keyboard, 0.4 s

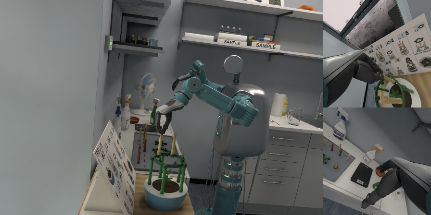R 181 259 1994, 0 100 0, -100 0 9, 96, tips 15 -12 123, 21 106 124, 4 106 125. L 38 311 1045, -3 100 -2, 84 3 54, 0, tips 16 -39 124, 21 -51 125, 4 -51 124. Base. Camera 607, 2 20 98, 99 -12 0

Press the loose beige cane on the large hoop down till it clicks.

L> r3 thumb 0 6 1 index 0 -6 1 middle 0 -3 0
